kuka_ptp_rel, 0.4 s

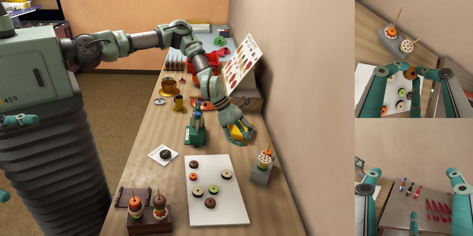R joints 46 20 -23 136 70 -83 140, 500 -5 506, 63 77 -7, 76 -63 -14, 142, tips 0 -82 147, 71 41 147, -71 41 147. L joints 39 95 -65 102 58 -44 -107, 432 653 208, 56 33 -77, 71 30 64, 21, tips 0 13 142, 21 -7 145, -20 -5 145. Torso joints 480. Base. Camera 886 129 764, -73 38 -57, 47 88 -2

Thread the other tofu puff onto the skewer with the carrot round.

R: PTP_REL {A1 -0.01, A2 0.01, A3 0.02, A4 -0.05, A5 0.01, A6 0.04, A7 -0.06}
L: PTP_REL {A1 -0.21, A2 0.14, A3 4.32, A4 -12.91, A5 16.28, A6 -0.15, A7 -17.47}
L: GRIP(5.7)
